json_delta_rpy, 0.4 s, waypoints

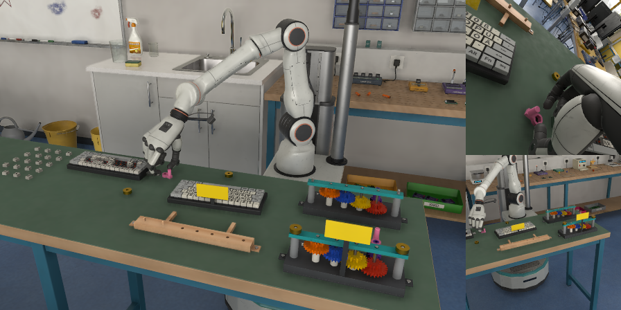R 430 -396 864, 1 -15 -99, 96 -29 5, 18, tips 24 39 154, 24 94 157, 9 62 105, -14 57 94, -31 56 84. Base. Camera 1560 249 1513, -86 -30 -41, -32 95 0

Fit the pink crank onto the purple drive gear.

{"arm": {"position": {"x": -0.7, "y": 1.3, "z": -15.9}, "rotation": {"roll": -0.4, "pitch": -0.3, "yaw": -2.6}, "thumb": {"thumb_x": 0.1, "thumb_y": -0.7, "thumb_z": 0.0}, "index": {"index_x": 0.0, "index_y": -0.1, "index_z": -0.1}, "middle": {"middle_x": 0.0, "middle_y": 0.1, "middle_z": -0.1}, "little": {"little_x": 0.3, "little_y": 0.0, "little_z": 0.1}}, "base": {"forward": -0.1, "left": -0.2, "turn_left": 0.0}}
